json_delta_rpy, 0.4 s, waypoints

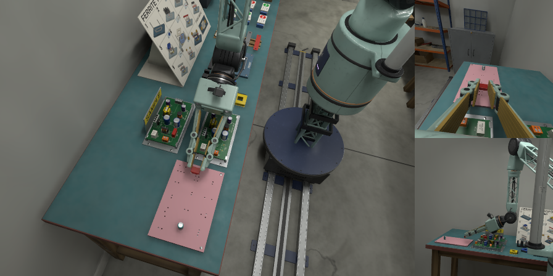R 498 678 70, -1 88 -47, 100 0 0, 26. Base. Camera 418 1045 772, 9 -54 -84, -96 -28 7

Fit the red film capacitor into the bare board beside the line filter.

{"arm": {"position": {"x": -5.7, "y": 19.5, "z": 90.2}, "rotation": {"roll": 4.6, "pitch": 22.2, "yaw": 16.1}, "grip": 0.00}, "base": {"forward": -0.1, "left": -0.1, "turn_left": 0.0}}
